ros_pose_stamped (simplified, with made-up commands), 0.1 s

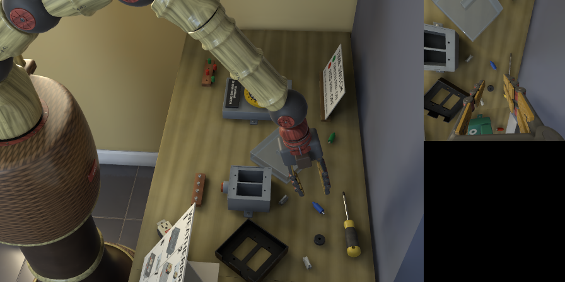R 782 -10 1002, 27 1 -96, 94 20 27, 48. Base. Camera 699 -813 2055, -13 66 -74, 99 14 -5
pose: {position: {x: 0.7818, y: -0.0096, z: 1.0019}, orientation: {x: 0.625, y: 0.769, z: 0.089, w: 0.103}}
gripper: {position: 0.0479}
base: {forward: 0.0000, left: 0.0000, turn_left: 0.000}

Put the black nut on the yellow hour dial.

pose: {position: {x: 0.7968, y: -0.0613, z: 0.9871}, orientation: {x: 0.603, y: 0.793, z: 0.045, w: 0.067}}
